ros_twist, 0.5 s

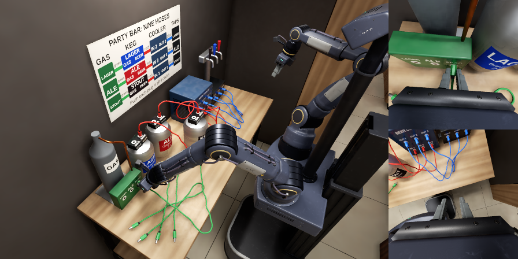R 275 -332 1163, 25 -5 -97, -21 -98 0, 31. L 615 404 849, 60 0 -80, 0 -100 0, 14. Base. Camera 107 814 1759, 36 -64 -68, -87 -50 1

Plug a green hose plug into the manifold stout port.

right_twist: {linear: {x: 0.002, y: 0.000, z: 0.000}, angular: {x: 0.00, y: 0.00, z: 0.00}}
right_gripper: {position: 0.031}
left_twist: {linear: {x: -0.012, y: 0.000, z: -0.001}, angular: {x: 0.00, y: 0.00, z: 0.00}}
left_gripper: {position: 0.000}
cmd_vel: {linear: {x: 0.000, y: 0.000}, angular: {z: 0.000}}
